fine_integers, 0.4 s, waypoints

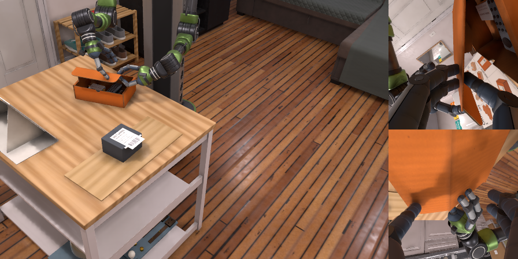R 647 -16 187, -21 46 -86, -98 -15 16, 99, tips 0 -58 146, 12 58 147, -12 58 147. L 610 18 150, 4 -100 -4, 65 5 -76, 1, tips 0 21 143, 12 2 145, -12 5 143. Base. Camera 1998 660 1051, -76 -15 -63, -24 97 6
64699,-1616,18734,-21183,18933,7111,9859,0,-5766,14583,1151,5817,14665,-1152,5789,14668,60972,1831,14962,6404,18516,-17603,52,0,2089,14349,1152,199,14502,-1151,454,14347,0,0,0

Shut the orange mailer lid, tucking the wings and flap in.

63752,-1905,15998,-21809,19412,8625,10243,0,-6166,14483,1151,5866,14665,-1151,5825,14663,61051,1855,15130,6457,18447,-17567,0,0,-447,13241,1152,2191,13249,-1152,2004,13329,-2,-32,-1
